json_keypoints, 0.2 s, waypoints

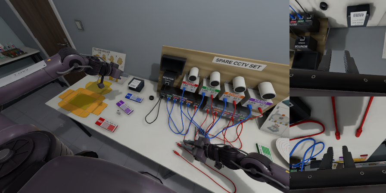R 400 -99 55, 19 72 -67, -97 26 0, 21. L 551 360 314, 76 -20 -62, 26 97 0, 28. Base. Head 24 46. Camera 128 33 658, 63 28 -72, 41 -91 0
{"right": {"points": [376.6, -185.0, 135.8, 419.5, -104.5, 55.2, 380.2, -93.8, 55.2]}, "left": {"points": [460.1, 383.9, 388.1, 557.4, 382.6, 314.0, 545.2, 336.7, 314.0]}, "base": [0.0, 0.0, 0.000], "head": [0.417, 0.804]}

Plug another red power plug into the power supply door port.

{"right": {"points": [377.6, -174.9, 126.3, 420.6, -97.3, 42.9, 381.4, -86.3, 42.9]}, "left": {"points": [460.2, 384.0, 388.1, 557.5, 382.6, 314.0, 545.3, 336.7, 314.0]}, "base": [0.1, 0.0, 0.000]}
